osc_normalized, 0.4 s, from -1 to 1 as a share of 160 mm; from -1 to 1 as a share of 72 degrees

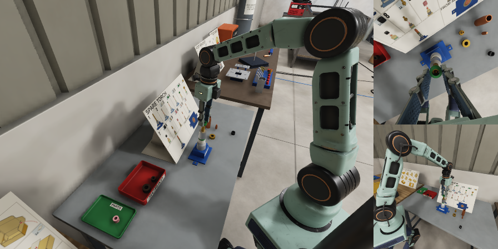R 491 84 215, 0 1 -100, 39 -92 0, 27. Base. Camera -54 491 721, 68 -40 -62, -49 -87 3

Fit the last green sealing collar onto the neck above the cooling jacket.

[0.000, 0.001, -0.028, 0.000, 0.000, 0.000, 0.69, 0.000, 0.000, 0.000]
